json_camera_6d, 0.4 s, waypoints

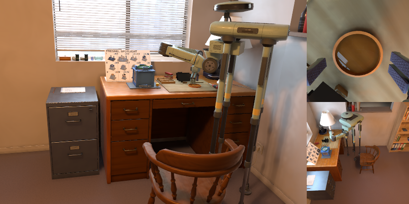R 360 -169 2335, -4 95 31, -43 26 -86, 120. Base. Camera 576, 5 -95 -31
{"arm": {"position": [0.360, -0.169, 2.335], "rotation": [0.901, 0.169, -0.400, -0.432, 0.260, -0.863], "gripper": 0.120}, "base": [0.000, 0.000, 0.000]}

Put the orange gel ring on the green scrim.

{"arm": {"position": [0.360, -0.145, 2.344], "rotation": [0.901, 0.170, -0.399, -0.431, 0.257, -0.865], "gripper": 0.120}, "base": [0.000, 0.000, 0.000]}
